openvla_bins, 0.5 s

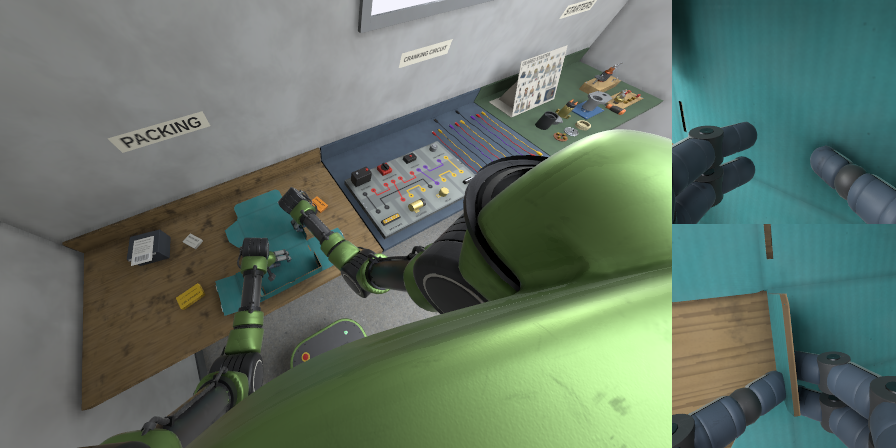R -148 11 982, -27 49 83, -84 30 -45, 0, tips 0 -6 140, 12 8 144, -12 8 143. L -225 155 935, 39 16 91, -80 55 24, 32, tips 0 25 145, 12 -24 147, -12 -24 147. Base. Camera 920, 0 -50 -87

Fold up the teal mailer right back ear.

140 149 110 170 115 138 0 128 128 128 128 127 128 128 128 128 128 128 128 128 128 128 107 128 129 128 128 128 128 128 128 128 128 128 128
